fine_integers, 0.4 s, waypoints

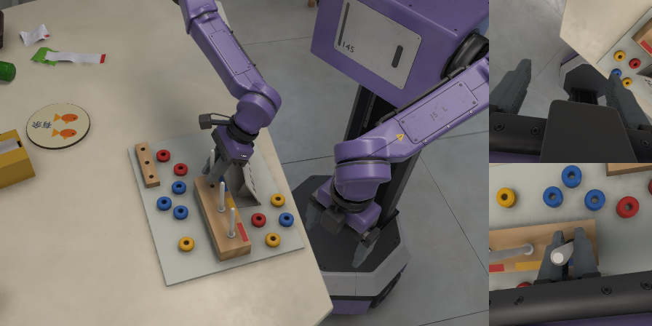R 513 -110 95, 46 -19 -87, -39 -92 -1, 13. L 549 240 265, 0 0 -100, 0 -100 0, 94. Base. Camera 1068 460 1098, -49 -41 -77, -70 71 6
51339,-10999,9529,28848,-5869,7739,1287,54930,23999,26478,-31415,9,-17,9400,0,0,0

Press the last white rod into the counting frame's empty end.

51273,-11016,7716,28846,-5862,7738,0,54927,23977,26483,-31414,8,-19,9400,-8,0,4
